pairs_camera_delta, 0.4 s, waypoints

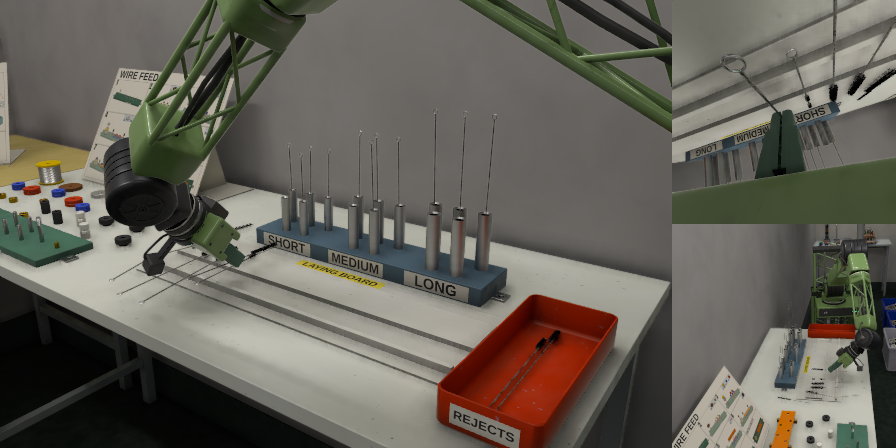R -152 60 997, 41 47 78, -76 -30 58, 0. Base. Camera 1206, -1 -94 -33

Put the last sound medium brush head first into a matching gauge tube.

position x=+34 y=-53 z=-8 rotation rx=+15.3 ry=+17.6 rz=+28.3 grip=-1 | base forward=+0 left=+0 turn_left=+0.0
